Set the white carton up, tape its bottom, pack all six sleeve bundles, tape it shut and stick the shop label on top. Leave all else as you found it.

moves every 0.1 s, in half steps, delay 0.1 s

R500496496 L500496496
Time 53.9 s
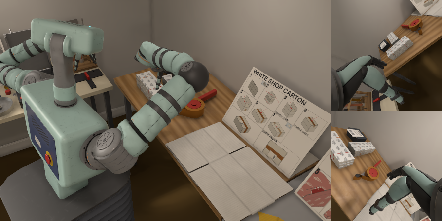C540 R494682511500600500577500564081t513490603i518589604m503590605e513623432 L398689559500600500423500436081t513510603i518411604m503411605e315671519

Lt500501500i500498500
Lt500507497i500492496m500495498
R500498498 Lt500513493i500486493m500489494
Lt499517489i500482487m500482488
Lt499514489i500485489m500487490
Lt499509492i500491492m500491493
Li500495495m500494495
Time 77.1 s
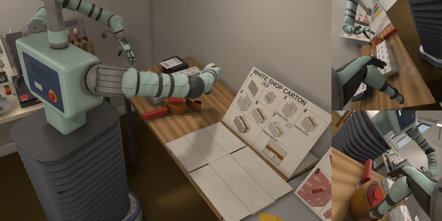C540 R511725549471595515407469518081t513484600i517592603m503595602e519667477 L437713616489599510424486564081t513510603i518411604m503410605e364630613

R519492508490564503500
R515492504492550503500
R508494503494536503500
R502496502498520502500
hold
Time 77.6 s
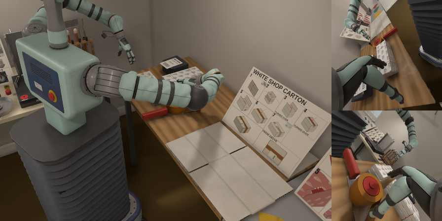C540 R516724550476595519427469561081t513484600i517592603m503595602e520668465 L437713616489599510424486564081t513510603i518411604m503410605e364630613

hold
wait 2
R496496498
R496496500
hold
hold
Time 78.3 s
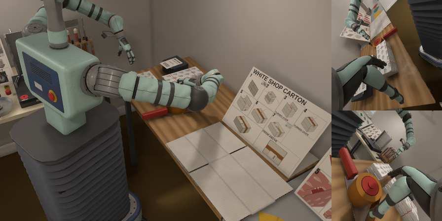C540 R516724551476595520427469561081t513484600i517593603m503595602e520668465 L437713616489599510424486564081t513510603i518411604m503410605e364630613

hold
B500498499
B499492496
B497483492
Ri500502498 B495474489
B494465485
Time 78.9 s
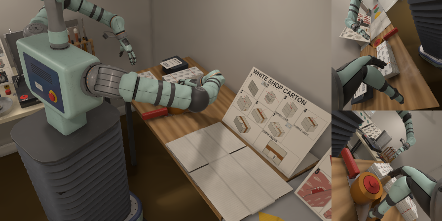C540 R520723546477595520428469563081t513484600i517593603m503595602e524668457 L442713613490599509425486565081t513510603i518411604m503410605e372630608

B492458481
B491451477
B490445475
Ri501503498 B489440473
Ri501503498 B488437471
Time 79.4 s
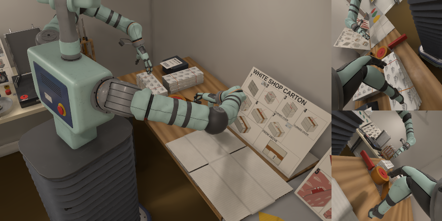C540 R541724513478595522434469568081t513484600i517592603m503595602e538668423 L469713586491599510431486571081t513510603i518411604m503410605e400630587

Ri501503498 B487435470
Ri500503498 B487433469
Ri500503498 B487433469
Ri500503498 B487435470
Ri500504498 B488437472
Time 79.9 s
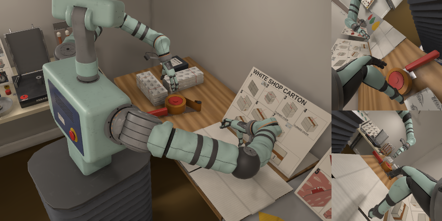C540 R565724465481595525442469575081t513484600i518592603m503595602e551668377 L502713546492599512440486579081t513510603i518411604m503410605e433630556

B489441473
B489446475
B491452478
Ri500503498 B493458481
Ri500503498 B494466485
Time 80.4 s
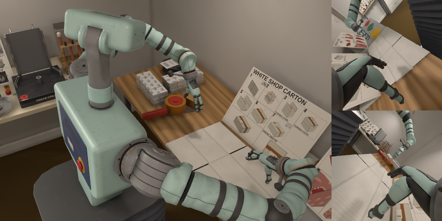C540 R580724428483595527449468580081t513484600i518592603m503595602e557668345 L524713514493599513447485584081t513510603i518411604m503410605e453630533

Ri500503498 B495475489
R495496505i500503498 B497484492
Ri500503498 B499492496
Ri500503498
Ri500503498
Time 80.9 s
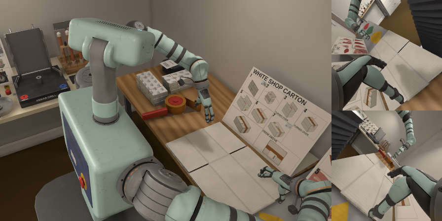C540 R585724411484595527452469582081t513484600i517592603m503595602e559668329 L532713499493599513450485586081t513510603i518411604m503410605e463630521

Ri500503498
Ri501503498
Ri501504498
hold
hold
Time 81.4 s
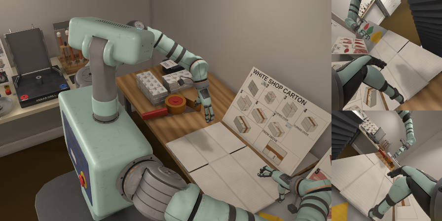C540 R585724411484595527452469582081t513484600i518592603m503595602e559668329 L532713499493599513450486586081t513510603i518411604m503410605e463630521

hold
R494498501i500503498 L484510520
R490500501i500503498 L469524544
R486502504i500503498 L454538568
R484504504i500503498 L441550583
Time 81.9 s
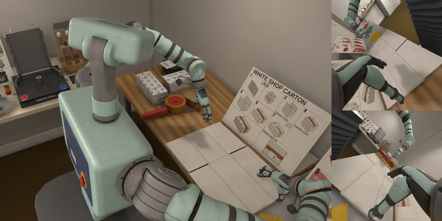C540 R584724411484595527452469582081t513484600i518592603m503595602e559668329 L528717506493599513450486586081t513510603i518411604m503410605e458633524

R485514506i500503498 L443562581498500500500
R485530508i500503498 L452570568
R485554512i500504498 L474578537
R489572511 L493584507
R493560507 L501566494
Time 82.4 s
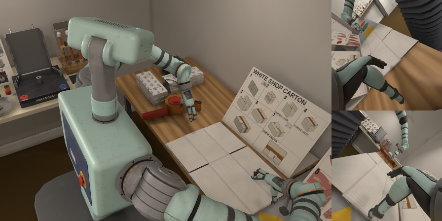C540 R580734414484595527452469582081t513484600i518592603m503595602e558675333 L517737523493599511450487586081t513510603i518411604m503410605e455648526

R494540503i500503498 L501544494502500500500
R496522500i500503498 L499526494
R496512498i500503498 L499514494
R498504498i500503498 L498504498
Ri500503498
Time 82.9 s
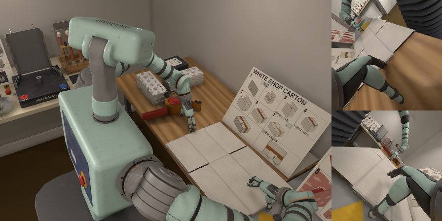C540 R579743415484595527452469582081t513484600i517592603m503595602e557679335 L517747522493599512451486586081t513510603i518411604m503410605e457654524

Ri500503498
Ri500503498
Ri500503498
Ri500503498
R500496498i501504498 L500496498
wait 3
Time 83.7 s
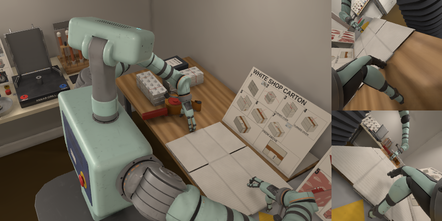C540 R579744415484595527452469582081t513484600i518592603m503595602e557679335 L518747522493599512451486586081t513510603i518411604m503410605e457654524

Ri500503498
Ri500503498 L498498498
Ri500503498 L498500498
Ri500503498
Ri500503498
Ri500503498
Ri500504498
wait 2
Ri500503498 L498498498
Ri500503498 L498500498
Ri500503498 L500500498
Ri500503498 L500502498
Ri500503498
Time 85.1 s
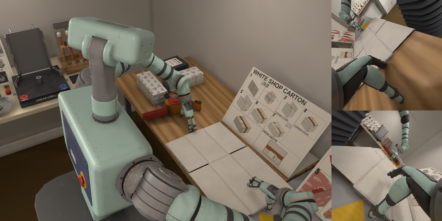C540 R579744415484595527452469582081t513484600i517592603m503595602e557679335 L518748522493599512451487586081t513510603i518411604m504411605e457655524

Ri500503498
Ri500503498
Ri500503498
Ri500504498
R496498500
R495500505 L498500498m499498500
R493502509 L500500496
R491502513 L502500496
